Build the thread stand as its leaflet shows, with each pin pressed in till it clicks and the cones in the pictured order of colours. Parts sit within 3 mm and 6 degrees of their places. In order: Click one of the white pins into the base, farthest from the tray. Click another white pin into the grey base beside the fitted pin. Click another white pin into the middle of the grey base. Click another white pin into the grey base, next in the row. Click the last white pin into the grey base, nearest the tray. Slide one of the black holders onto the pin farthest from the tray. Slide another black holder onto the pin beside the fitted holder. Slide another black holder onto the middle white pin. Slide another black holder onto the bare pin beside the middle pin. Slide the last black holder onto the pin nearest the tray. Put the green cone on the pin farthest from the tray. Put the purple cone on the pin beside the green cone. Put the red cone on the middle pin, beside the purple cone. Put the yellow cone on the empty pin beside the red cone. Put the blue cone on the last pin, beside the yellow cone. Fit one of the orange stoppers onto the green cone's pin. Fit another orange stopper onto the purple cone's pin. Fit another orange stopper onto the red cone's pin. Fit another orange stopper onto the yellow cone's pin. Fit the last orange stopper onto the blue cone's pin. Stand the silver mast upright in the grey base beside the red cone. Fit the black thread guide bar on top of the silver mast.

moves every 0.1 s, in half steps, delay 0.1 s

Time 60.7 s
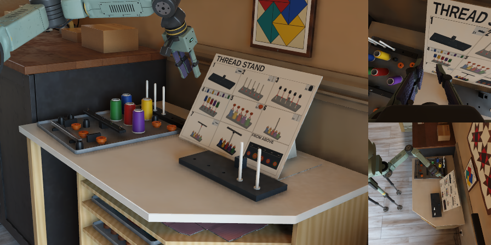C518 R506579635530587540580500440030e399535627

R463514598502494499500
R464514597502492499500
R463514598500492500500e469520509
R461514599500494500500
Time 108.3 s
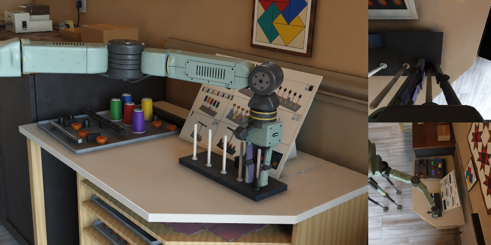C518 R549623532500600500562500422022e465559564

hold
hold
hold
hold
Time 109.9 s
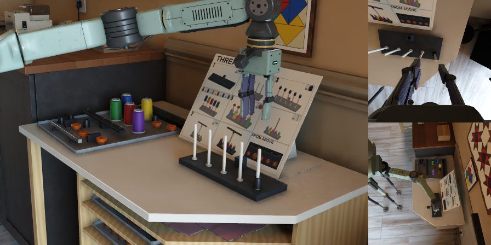C518 R545578540500600500573500432042e462537569

R469456564500484500500
R465476573500484500500
R460500582501482502500
R457518589501482502500
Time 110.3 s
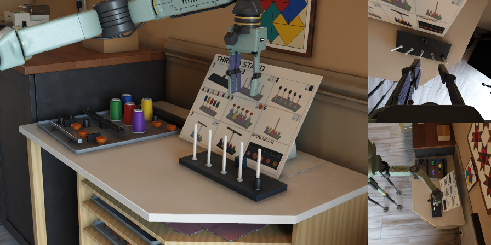C518 R537572556501600501582500442042e454534585

R457526589498482501500e451508581
R457530589498480501500e446498575
R455530590501480502500
R455530590501482502500
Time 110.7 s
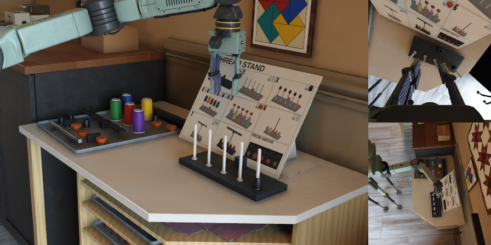C518 R527578576501600500589500455042e442535601

R454532593501482502500
R457530589498482501500
R457528589498480501500
R456530592500480500500
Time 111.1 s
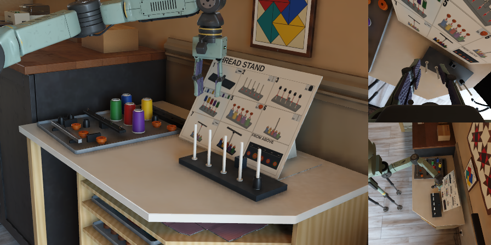C518 R517585596500600500595500468042e429539613

R455530590500480500500
R455530590501480502500
R456530592501482502500
R456530592500482500500
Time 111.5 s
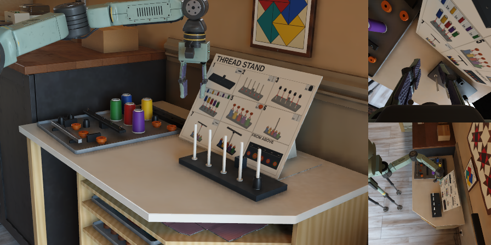C518 R507592616500600500598500483042e418542621

R455528590500480500500
R454530593500480500500
R457530589500482500500
R454530593503482501500
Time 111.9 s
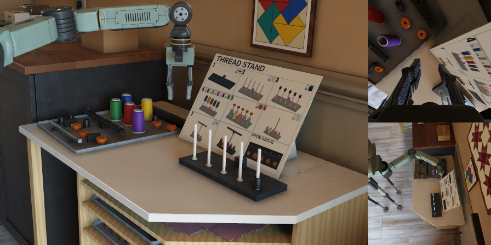C518 R497599637500600499600500498042e407545626

R457528589503482501500
R456530592500482500500
R457530589500486500500
R456534588502490499500
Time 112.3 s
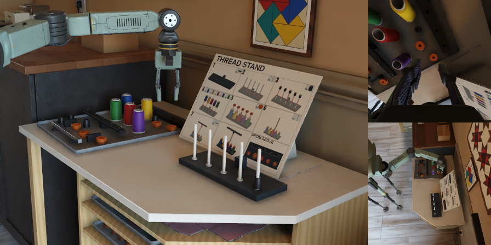C518 R487605656500600500599500510042e401549628

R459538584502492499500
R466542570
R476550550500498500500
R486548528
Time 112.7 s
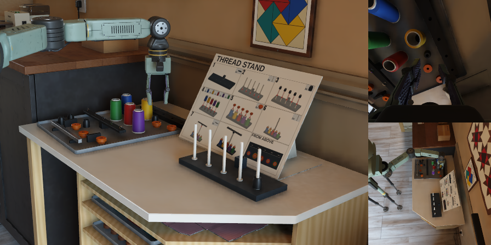C518 R479615672500600499599500514042e400554629

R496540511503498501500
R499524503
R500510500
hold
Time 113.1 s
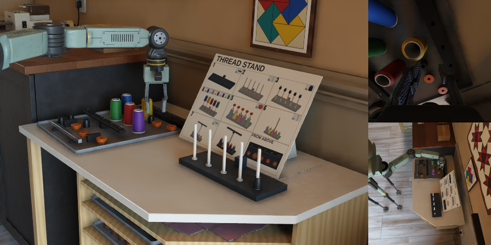C518 R479621673500600500599500515042e400556629

hold
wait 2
R499482498500490500500
R499466498500480500500
R500464500500472500500
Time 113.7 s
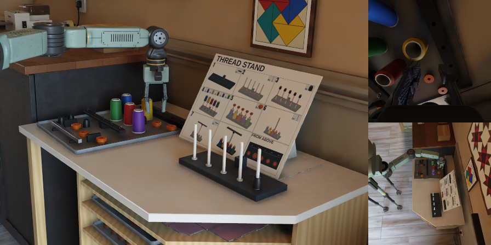C518 R478618673500600501598500520042e399554629

R500472500500466500500
R500478500500464500500
R497480499500462500500
R497480499500464500500
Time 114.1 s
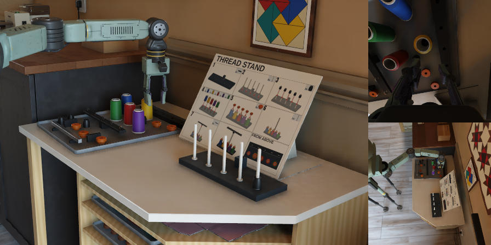C518 R478612673500600501590500544042e399552629

R497480499500464500500
R497480499500462500500
R496482500500462500500
R495482498500464500500
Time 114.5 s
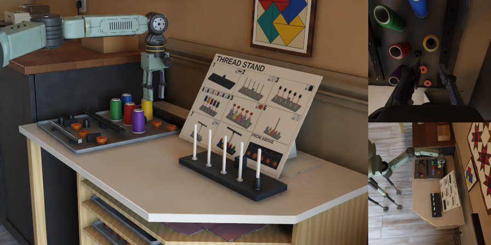C518 R478608673500600501573500568042e398549629

R495482498500464500500
R492482497500464500500
R489484496500464500500
R488488497499464498500e485502505
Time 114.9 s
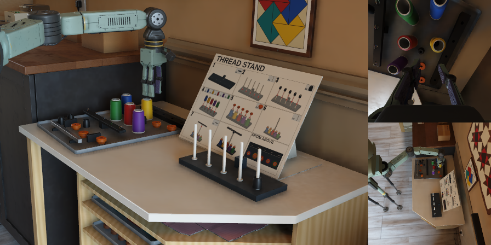C518 R476604672500600501552500586042e396547629

R485490496497462499500
R484498494498464501500
R482502495501464502500
R484508494500464500500
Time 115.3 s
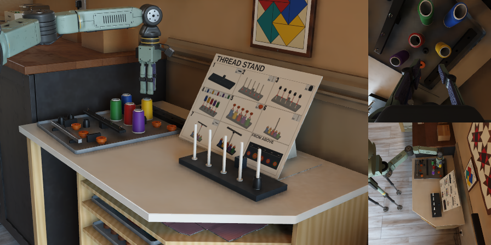C518 R473602671500600500525500597042e392547630

R487512495500464500500
R488516499500464500500
R492518497500462500500
R492518497500462500500
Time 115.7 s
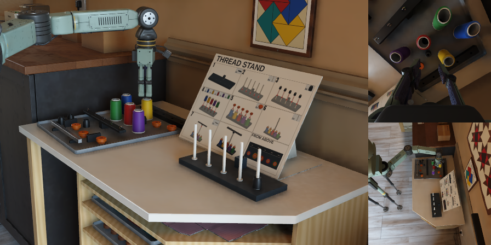C518 R470605670500600500497500600042e388549631

R495518498500464500500
R496518500500464500500
R497518499500464500500
R497520499500464500500
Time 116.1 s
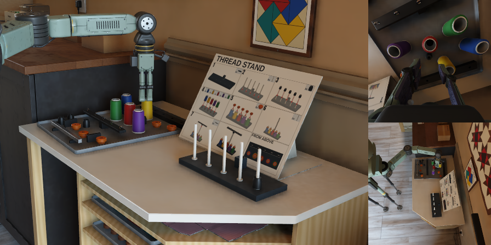C518 R469609670500600500469500595042e387550631

R497524499500464500500
R497530499500466500500
R499536498500468500500
R499538498500480500500
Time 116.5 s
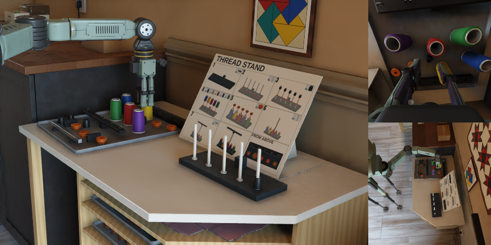C518 R468615670500600500445500583042e387553631

R500534500
R500518500
R500504500
hold
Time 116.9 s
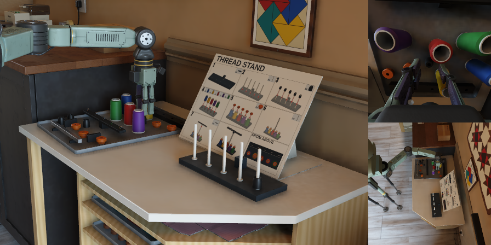C518 R468621670500600500440500580042e387555631

hold
hold
R499518498
R498536496
R499540498
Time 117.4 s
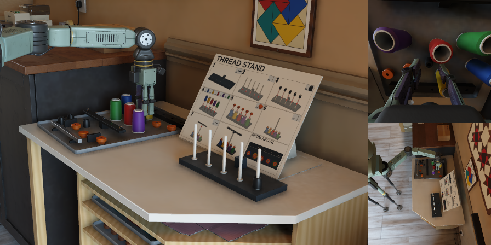C518 R468623669500600500440500580042e386557631

R500532500
R500518500
hold
hold
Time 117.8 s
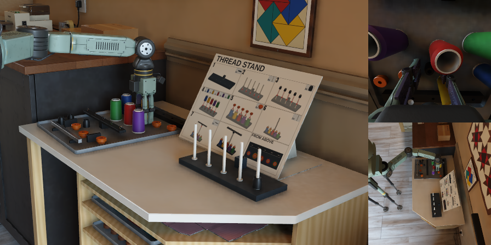C518 R468629669500600500440500580042e387559631

hold
hold
R500500500499500498460
R500500500499500498460
R500500500500500500460
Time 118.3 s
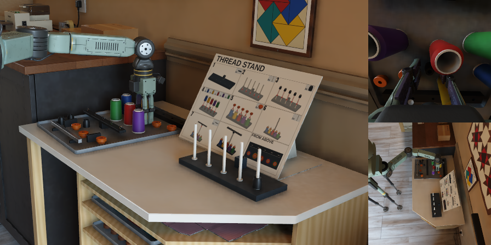C518 R468629669500600500440500580035e386560631

hold
hold
hold
hold
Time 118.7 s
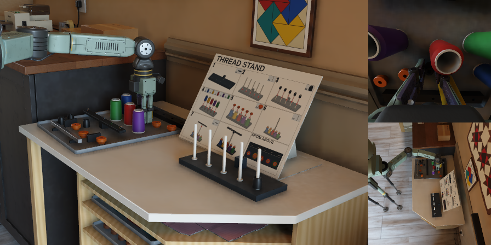C518 R468629669500600500440500580022e386559631

hold
R500486500
R500464500
R504436494500502500500
